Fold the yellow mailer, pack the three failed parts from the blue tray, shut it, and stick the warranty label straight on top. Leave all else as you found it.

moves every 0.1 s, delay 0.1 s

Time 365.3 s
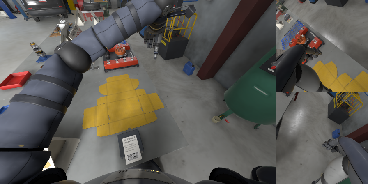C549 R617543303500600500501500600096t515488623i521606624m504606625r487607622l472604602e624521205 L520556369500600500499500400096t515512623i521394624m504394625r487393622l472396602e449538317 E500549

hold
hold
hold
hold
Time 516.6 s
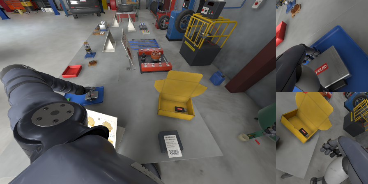C549 R605579261500600500502500600067t515506624i521588626m504588625r487589622l472590609e619553162 L391670387500600500518500402094t515507624i521398625m504398626r487399622l472401605e390557318 E536549

Lt502449497i499530503m500511501r500507501
Lt502449495i499531502m500513500l500501501
Lt502448495r501508501
L500501500500500500500
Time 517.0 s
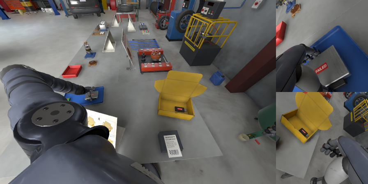C549 R605579262500600500502500600067t515506624i521588626m504588625r487589622l472590609e619553162 L391670387500600500519500402091t515505624i521399625m504399626r487399621l472402606e390557318 E536549

hold
L500498500
L500489501
L500476501
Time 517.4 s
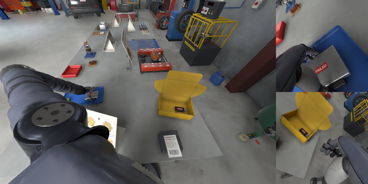C549 R605579261500600500502500600067t515506624i521588626m504588625r487589622l472590609e619553162 L391670387500600499518499402091t516505624i521399625m504398625r487399621l472403606e390557318 E536549

L499460500
L501450498
L508451498
L516460497500502500500
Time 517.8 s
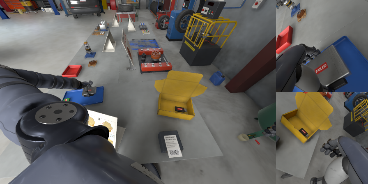C549 R605579261500600500502500600067t515506624i521588626m504588625r487589622l472590609e619553162 L391652387500600500519500402091t516505624i521398625m504398625r487399621l472403606e384550308 E536549

L529474494500503500500t500449495
L540486491500504500500
L549493490500504499500
L552496489500505499500
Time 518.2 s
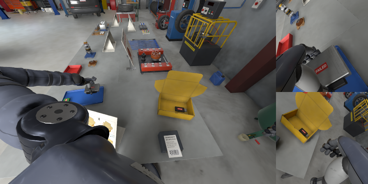C549 R605579261500600500502500600067t515506624i521588626m504588625r487589622l472590609e619553162 L405642384500600500514500401091t515505624i520399625m504398625r487399621l472403606e381545302 E536549

L554497488500505500500
L554495488500505500500
L554493489499505500500
L553492489499505500500
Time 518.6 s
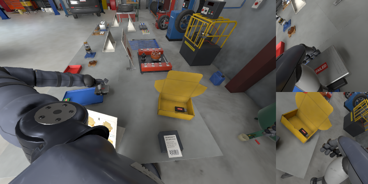C549 R605579261500600500502500600067t515506624i521588626m504588625r487589622l472590609e619553162 L428641379500600500507500400091t515505624i520399625m504398625r487399621l472403606e382547305 E536549

L553492488500505500500
L553493488500505500500
L553495488500506499500
L553497488500505499500
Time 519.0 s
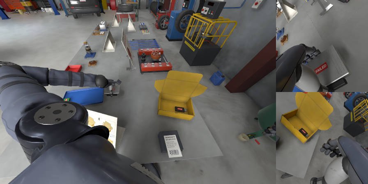C549 R605579261500600500502500600067t515506624i521588626m504588625r487589622l472590609e619553162 L451638373500600500500500400091t515505624i520399625m504398625r487399621l472403606e387551313 E536549

L553500488500505500500
L553504488500505500500
L553506488500504500500e532518531
L553507488500504500500t499450495i500529503r500509502e538518531
